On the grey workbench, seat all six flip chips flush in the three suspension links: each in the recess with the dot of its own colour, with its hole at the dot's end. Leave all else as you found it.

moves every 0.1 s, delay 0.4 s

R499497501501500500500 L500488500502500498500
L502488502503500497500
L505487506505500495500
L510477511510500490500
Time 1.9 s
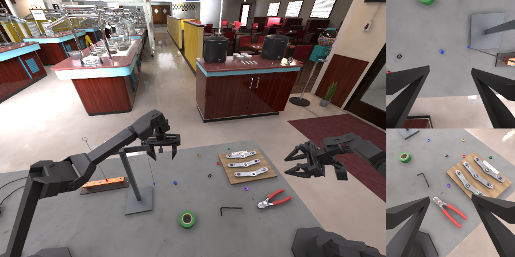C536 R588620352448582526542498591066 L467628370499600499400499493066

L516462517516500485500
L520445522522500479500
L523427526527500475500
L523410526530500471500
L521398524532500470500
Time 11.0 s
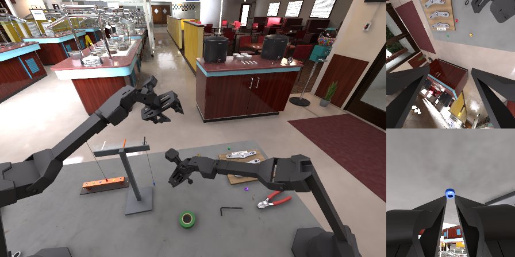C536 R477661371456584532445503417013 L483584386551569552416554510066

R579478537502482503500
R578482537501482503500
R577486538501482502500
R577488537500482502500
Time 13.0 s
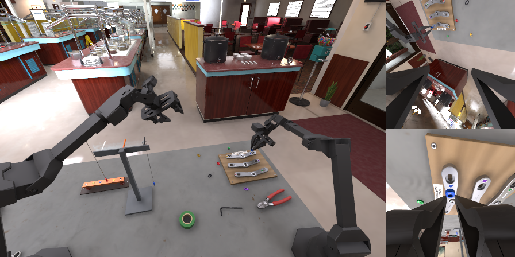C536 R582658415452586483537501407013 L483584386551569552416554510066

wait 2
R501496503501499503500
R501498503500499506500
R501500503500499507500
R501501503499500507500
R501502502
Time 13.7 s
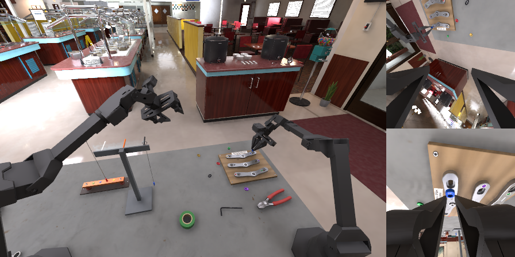C536 R583659415452586482537501407013 L483584386551569552416554510066

R500502501
R500500501
hold
R499498501500501501500
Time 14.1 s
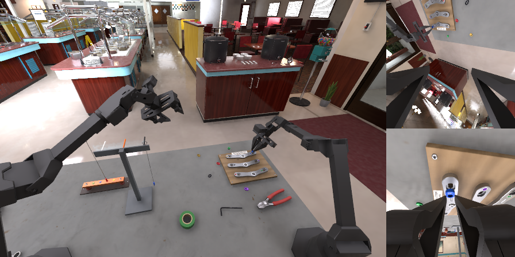C536 R583661415448583480538502408013 L483583386551569552416554510066

hold
hold
R500496501
hold
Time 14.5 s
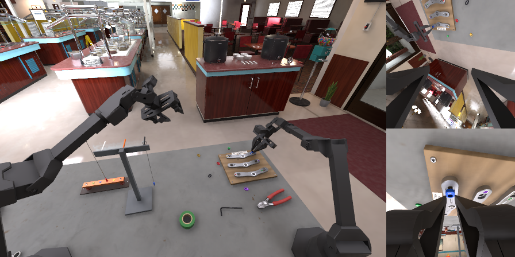C536 R584662415447582479538502408013 L482583386551569552416554510066

hold
hold
R500496501
R501498501
R501500501
R501502502
R500502502
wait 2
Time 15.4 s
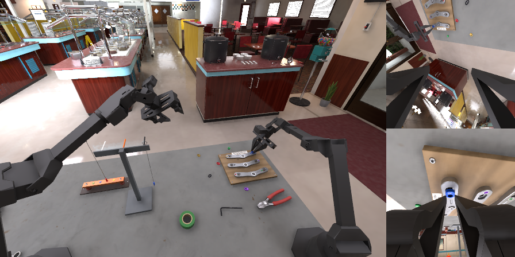C536 R583663415446582479538501408013 L482583386551568552416554510066

hold
R500498501501500500510
R500498501501500500505
hold
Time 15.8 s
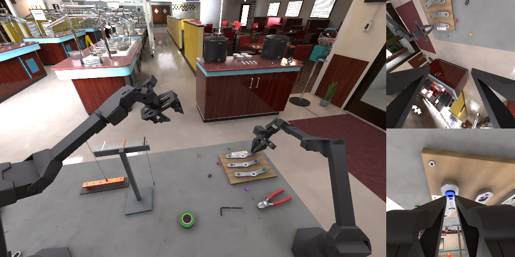C536 R584664415446582479538501407013 L482583386551568552416554510066

R500498502
R499495502502500500500
R495480503503502500500
R487463504505505500500
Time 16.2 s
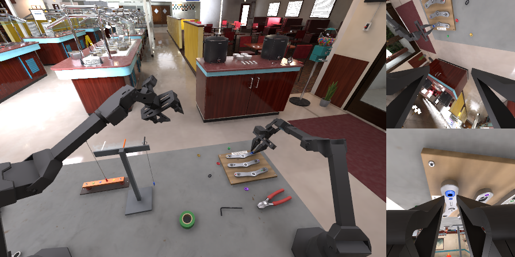C536 R584664415446581479538501407018 L482583386551568552416554510066

R469455504506513500500
R447450505507520501507
R429454505508527501500
R419462504507531501500
R414469503507533501500
R413473503507534501500
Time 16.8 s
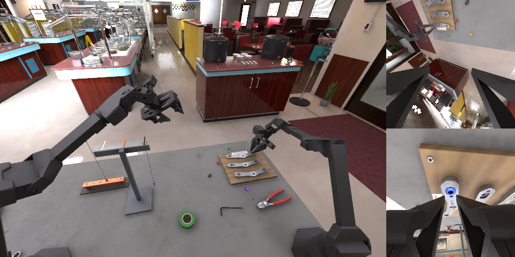C536 R582663415446582480535500406018 L482583386551568552417554510066

R412481504506534501500
R411487505505534501500
R411487505505533501500
R412486504505532502500
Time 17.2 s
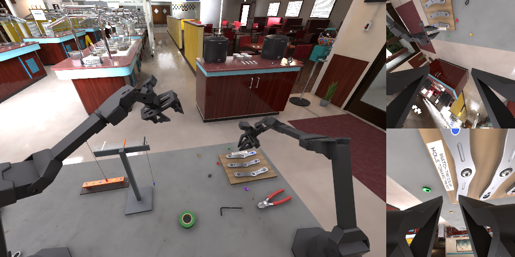C536 R563657416444583497506501400025 L482583386551568552417554510066

R416491503505529502500
R424498502504525502500
R438506502504519501500
R454512502503513501500
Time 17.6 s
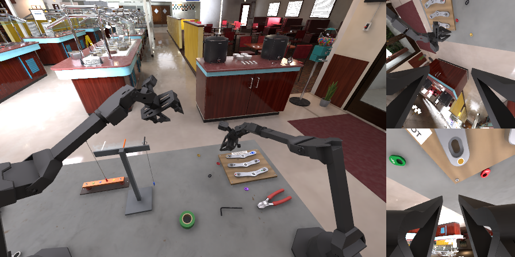C536 R534657417450584522462502407025 L482583386551568552417554510066

R473516501503508500500
R487516501502504500500
R494509501
hold
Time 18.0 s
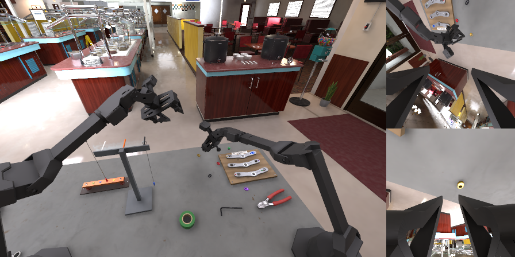C536 R511658417459583537435502424025 L482583386551568552417554510066

hold
hold
hold
hold
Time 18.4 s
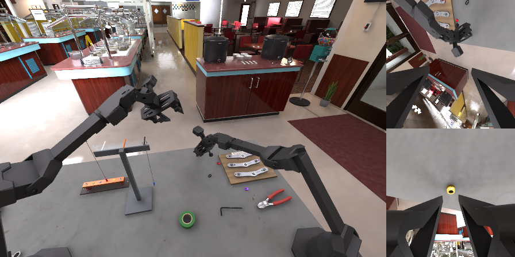C536 R505666417463584540430503428025 L482583386551568552417554510066

hold
R498497501501499501500
R499499502501498502500
R499500502
R499500502
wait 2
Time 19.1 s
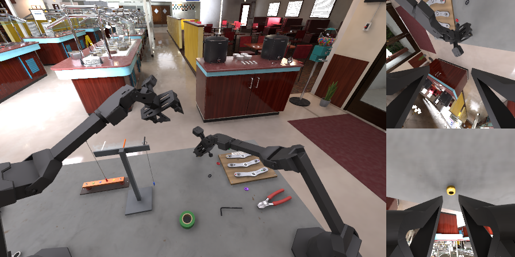C536 R505666417463583541430504428025 L482583386551568552417554510066

hold
hold
hold
R499496501
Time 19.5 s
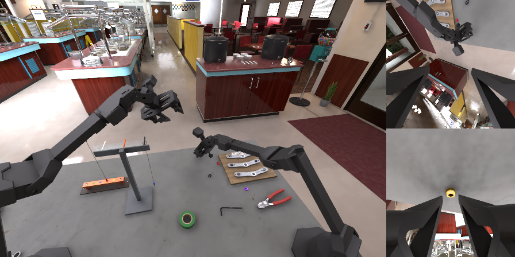C536 R505667417461583540432503427025 L482583386551568552417554510066

hold
hold
R499496501
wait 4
R499494501
R499495501
R498496500
hold
R498495501
hold
hold
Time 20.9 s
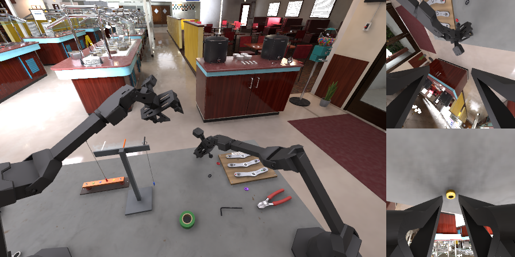C536 R505668417461583540432503427025 L482583386551568553417554510066

R497491501
R495489502
R495488502
hold
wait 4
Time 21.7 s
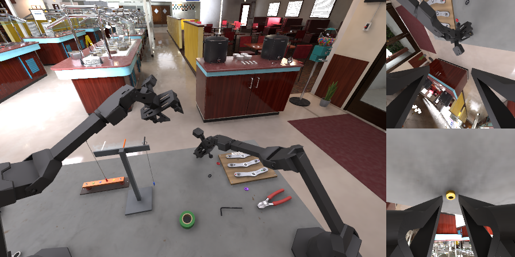C536 R505668417462583540431503427025 L482583386551568553417554510066

hold
hold
R496491503
hold
hold
R496491502
hold
hold
R496491502501500501484
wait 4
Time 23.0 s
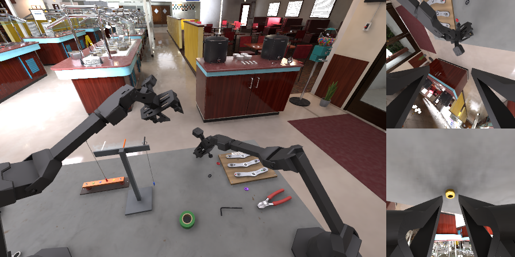C536 R504668417462583540431503427025 L482583386551568553417554510066

hold
R496490502502500502490
hold
hold
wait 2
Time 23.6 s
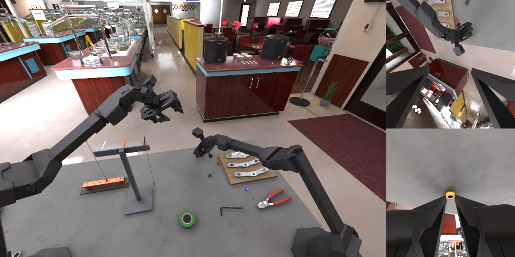C536 R504668417462584539431503427013 L482583386551568553417554510066

R496465505504499503500
R498443506505497504500
R511432503505491504500
R528427500505485504500
R548433497505477503500
R563449493504472502500
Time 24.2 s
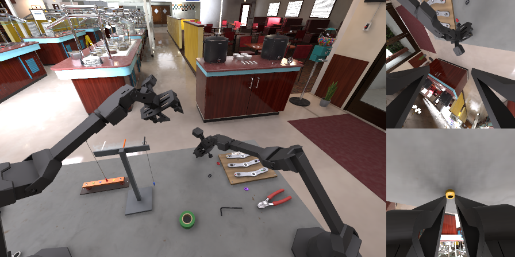C536 R504668417462584540431503427013 L482583386551568553417554510066

R570462491503468501500
R571470490502467501500
R566474490502469502500
R559479491502472502500
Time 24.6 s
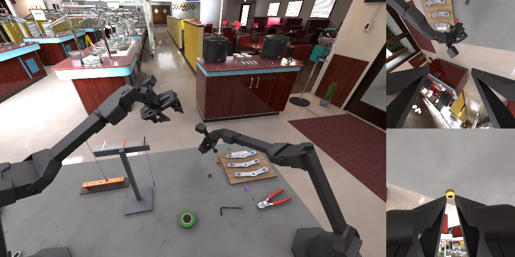C536 R509659416458584535441504419013 L482583386551568553417554510066

R549491492501477502500
R540502493499482501500
R527505496499488501500
R517507498
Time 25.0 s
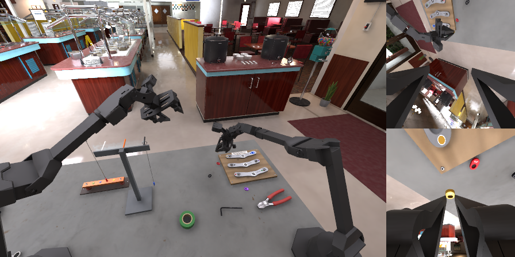C536 R532656412450585515478504402013 L482583386551568553417554510066

R508507499500497501500
hold
hold
hold
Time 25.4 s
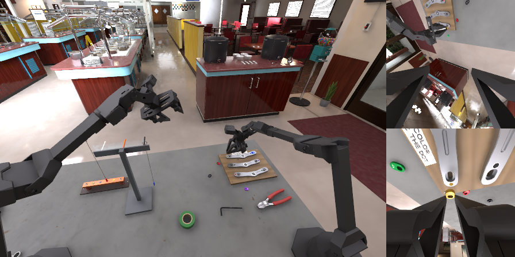C536 R546658409448585502501503400013 L482583386551568553417554510066

R500497502
hold
hold
R501499502
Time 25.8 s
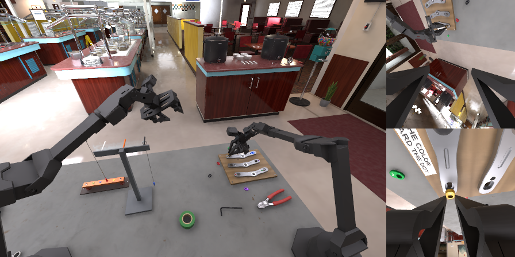C536 R548660409448585500504503400013 L482583386551568553417554510066

R501501502
R501502502
R501503502
R501502502
R501501502501500500500
R500499502
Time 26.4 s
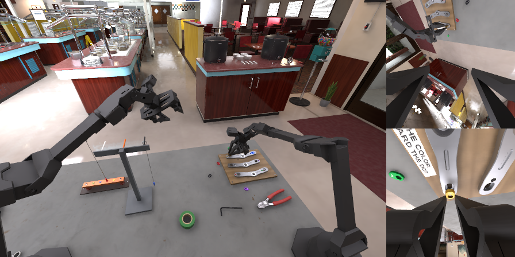C536 R548661409448585500504503400013 L482583386551568553417554510066

R500498502
hold
hold
hold
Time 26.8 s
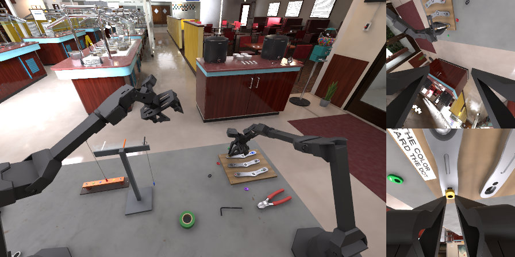C536 R548663409448585500504502400013 L482583386551568553417554510066

R498495503
R497494503
R497496503
R497498502
R497500501
R497501501
R498501500
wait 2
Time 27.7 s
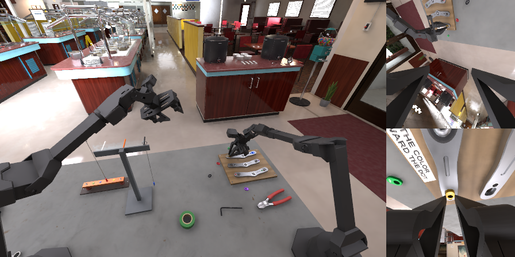C536 R549663409448586500504502400013 L482583386551568553417554510066

R498500500501500500510
R498500500501500500505
hold
hold
